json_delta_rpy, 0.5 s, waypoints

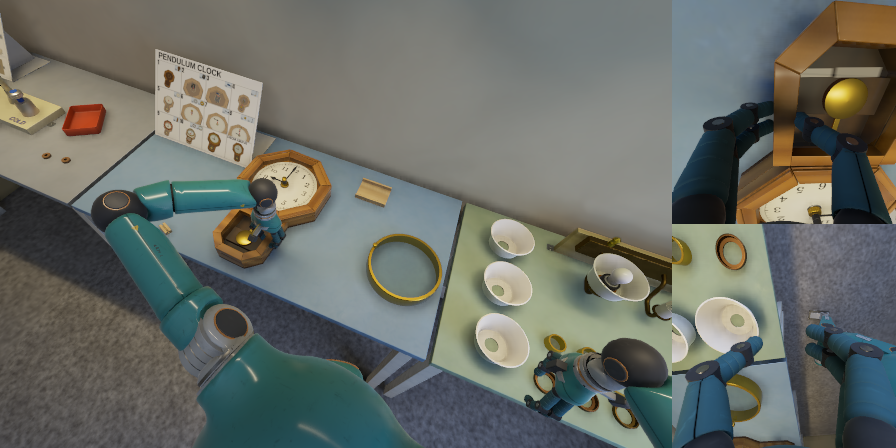R 353 -349 202, 0 0 -100, -100 -4 0, 47, tips 0 -33 145, 12 32 146, -12 32 146. L 402 404 57, 0 6 -100, -8 99 6, 17, tips 0 18 145, 12 -17 146, -12 -17 146. Base. Camera 31 14 907, 52 23 -82, 50 -86 7

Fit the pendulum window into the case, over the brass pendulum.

{"right": {"position": {"x": 29.9, "y": 30.1, "z": -11.6}, "grip": 0.63, "thumb": {"thumb_x": 0.0, "thumb_y": -16.3, "thumb_z": 0.0}, "index": {"index_x": 0.0, "index_y": 16.0, "index_z": 0.0}, "middle": {"middle_x": 0.0, "middle_y": 16.0, "middle_z": 0.0}}, "left": {"position": {"x": 0.0, "y": 0.0, "z": -0.1}, "rotation": {"roll": 0.1, "pitch": 0.1, "yaw": 0.0}, "grip": 0.16, "thumb": {"thumb_x": 0.0, "thumb_y": 2.3, "thumb_z": 0.3}, "index": {"index_x": 0.0, "index_y": -2.2, "index_z": 0.1}, "middle": {"middle_x": 0.0, "middle_y": -2.2, "middle_z": 0.1}}, "base": {"forward": 0.1, "left": 0.2, "turn_left": 0.0}}
